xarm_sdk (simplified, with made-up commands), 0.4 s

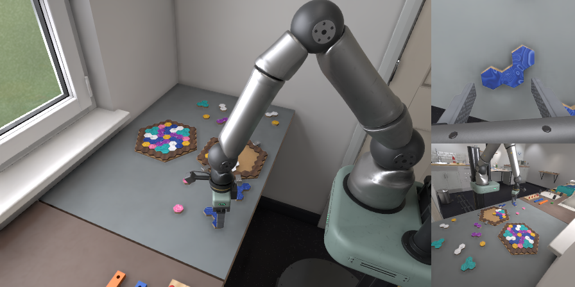R 437 178 38, 0 0 -100, 42 -91 0, 72. Base. Camera 241 708 748, 30 -73 -62, -92 -40 3
arm.set_servo_cartesian([436.7, 177.7, 37.6, 179.9, -0.2, 24.7])
arm.set_gripper_position(559)
base.move(0.0, 0.0, 0.0)

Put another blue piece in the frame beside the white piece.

arm.set_servo_cartesian([439.2, 179.3, 24.1, 179.9, -0.2, 24.8])
base.move(-0.1, 0.0, 0.0)
